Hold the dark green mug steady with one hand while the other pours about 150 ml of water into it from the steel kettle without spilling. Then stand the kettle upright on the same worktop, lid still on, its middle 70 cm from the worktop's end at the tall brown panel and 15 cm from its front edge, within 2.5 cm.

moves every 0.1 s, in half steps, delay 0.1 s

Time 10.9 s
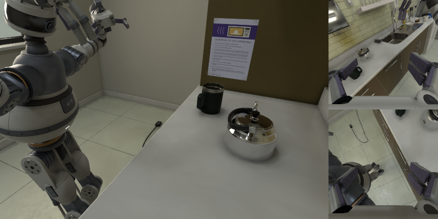C527 R442518396524590536563514424120e408514332 L448523463546529416412527461120e403546563

hold
R506510499500500502500 L506510499500500502500
R514528500501500504500e501512494 L512528500501500504500e514522500
R516548499501500506500e504526489 L514548500501500506500e524544500
R510560498e506542487 L510560498e529562501
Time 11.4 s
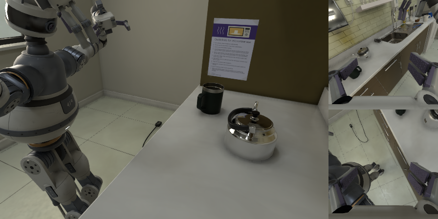C527 R444524396521591537563516424120e408517330 L451529463546531417411525461120e406550563

R496550499e502544489 L498550498e524566500
R486540500499500496500e507548493 L488540500499500496500e522562500
R484532503499500496500e522550498 L486532500499500496500e522556498
R488520502499500496500e529544505 L488518500499502494500e522542496
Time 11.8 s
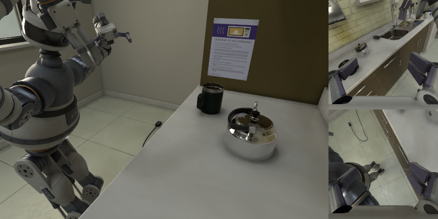C527 R443533396523590536563515424120e410526329 L450539463547530417412525460120e410562563

R490504502499500496500e519524507 L490504500
hold
hold
L502502500
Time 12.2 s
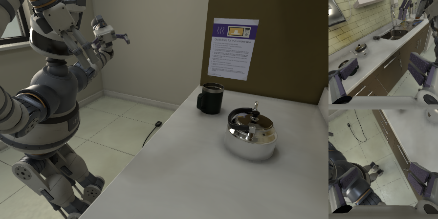C527 R441533396525590536563513424120e413529330 L448539463546529416412527461120e412565563

hold
hold
R506504497502502500500 L508498499500496500500
R513506496506506499492 L519496495498490500500
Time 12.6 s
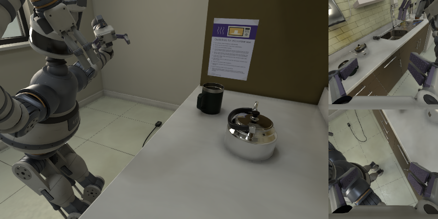C527 R442534396525590536563513423120e413529329 L449539463547529417412527460120e412565563

R527508489510516498500e508522486 L541494489496480503500
R538512485513524496486e513532482 L560492485495472505500
R550514481517532495500e516540477 L576488483495464505500e553452477
R553516481521534492484e510540474 L582484482494460503500e565446466
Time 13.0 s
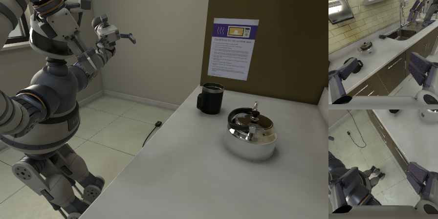C527 R449536394533586540552519416105e415535326 L459537461559529425420524445120e419558560

R553516479521536494500e500538474 L584484481494458503500e574446459
R555516478521536492494 L584484481492458503500e575448451
R555516478521536492500e494534479 L584492481493458505500
R555516480521536492495e499536480 L586500481493458505500
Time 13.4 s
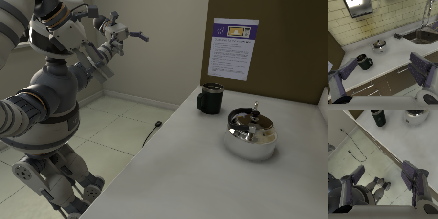C527 R459539389546578542531530410094e414542321 L475534457576528442436519425120e433547551

R553516481521536492500e497534482 L586514481492458503500
R553514479521534492494 L584526481492458503500
R553514479521534492500 L582536482492458503500
R555516478521536494494 L584540481494456503500
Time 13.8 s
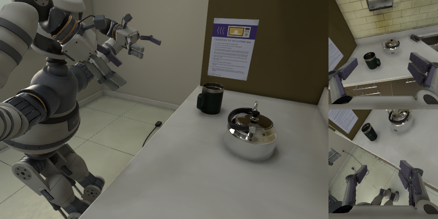C527 R470542385559570540512542410082e413547318 L492538453588529464459513410120e443540539

R555516478521536494500 L584542481494456503500
R553516479521536492495 L582542482495458505500
R553516479521536492500 L582542482495458505500
R553516479521536492495 L582542482495458505500
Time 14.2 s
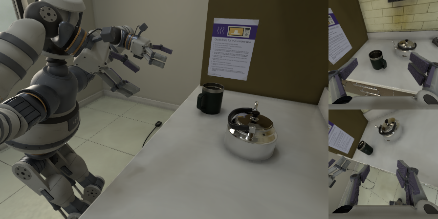C527 R481545381571562533492555417070e412551316 L509547449594532489486508401120e454536523

R553516479521534492500 L580542484494460503500
R553516479521536492494 L580544484492460503500
R553516479521536492500 L575548487492458503500
R555516478521536492494 L565554491495458505500
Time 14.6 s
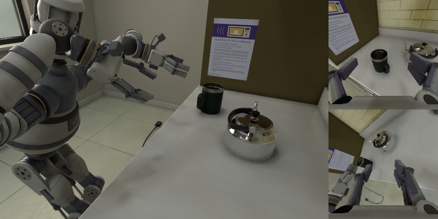C527 R491548377581554523476566429058e413553316 L524555446593535514513503401120e462538505

R553516477521536492500e521506506 L554562497495460505500
R553516477521536494495e526506508 L547570502495460505500
R551516479519534495500 L537572504494464503500
R549516479519534493500 L531572505494470503500
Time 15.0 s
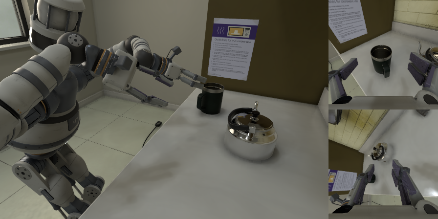C527 R502551373587548511464576446046e417554317 L534568446585539537539501408120e467544490

R540512483515528493500 L521556502496480503500
R527508489511520496500 L511542502498488502500
R515504493 L502522502
R506502497502504500500
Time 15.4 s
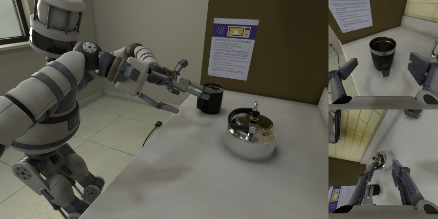C527 R508553370589545502460582459046e420554319 L537576446580541544548500413120e468549484

hold
L500502500
hold
hold
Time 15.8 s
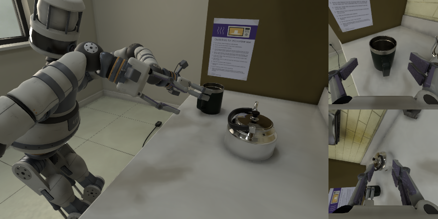C527 R508553370589545502459582459046e420553319 L537577446580541544548500412120e468549485

L507502503
L516506507
L529514515
L538522522
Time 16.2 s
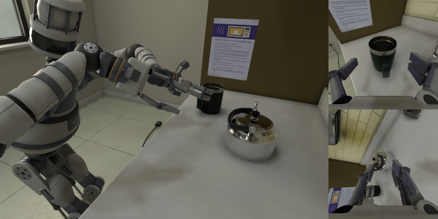C527 R508553370589545502460582459046e420553319 L539578448580541544548500412120e469550485

L545524527
L548524528
L545522525
L538520520
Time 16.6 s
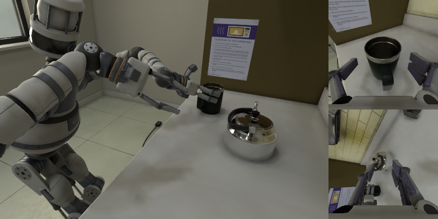C527 R508553370589545502460582459046e420553319 L549583453580541544549500413120e470554486

L529514515
L522512512
L516508509
L509504505
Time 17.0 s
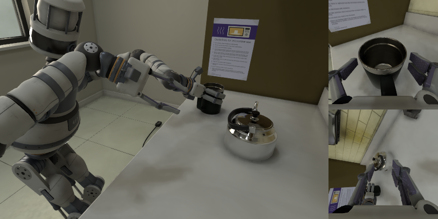C527 R508553370589545502460582459046e420553319 L553585455580541544548500412120e471556487

L505502503
hold
hold
L500500498500500500460
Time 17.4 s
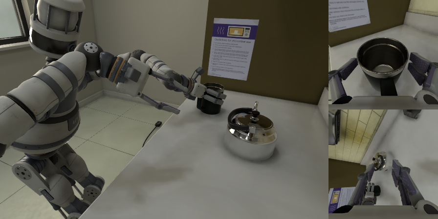C527 R508553370589545502460582459046e420553319 L554585456580541544548500412120e471556487

L500500498500500500460
L500500500500500500460
hold
hold
L500500500500500500464
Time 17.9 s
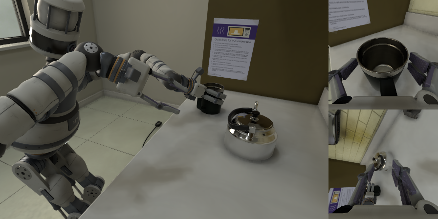C527 R508553370589545502460582459046e420553319 L554585456580541544548500412105e471556487

hold
hold
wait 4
R505502507502504500497 L500496500
R511502516504508497496 L500490498500502500500
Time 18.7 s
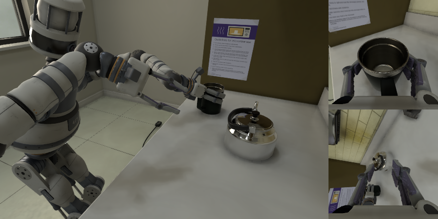C527 R508553370589545502459582459046e421553319 L554585456580541544548500412089e471556487

R522504531508514497500 L498484498500510500500
R528506542511520496500 L494482499500518500500
R533508551513524496500 L491486497500526500500
R536508557515526495496e569482559 L491490495500534500500
